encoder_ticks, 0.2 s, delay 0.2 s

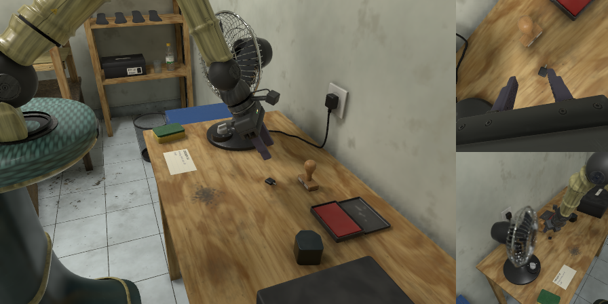R joints -14 47 -21 115 -25 -8 61, 604 -59 99, 45 -19 -87, -52 -85 -9, 52. Torso joints 657. Camera 265 -722 533, 28 81 -52, 94 -33 0
1892,2587,1807,3356,1765,1955,2742,52,657

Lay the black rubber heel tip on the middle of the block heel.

1851,2639,1770,3253,1890,2157,2845,52,657
